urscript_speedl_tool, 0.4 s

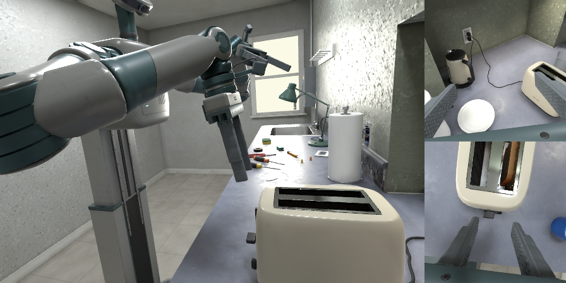R 52 166 470, 19 98 -6, -30 0 -95, 54. L 247 -82 892, 51 45 -73, -77 -12 -62, 128. Camera 1336, -2 20 98, 100 9 0

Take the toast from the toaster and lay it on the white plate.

speedl(in_tool([0.028, 0.018, -0.025, 0.00, 0.00, 0.00]), a=5) # right
rq_move(147) # right
speedl(in_tool([0.000, 0.001, -0.001, 0.00, 0.00, 0.00]), a=5) # left
rq_move(0) # left
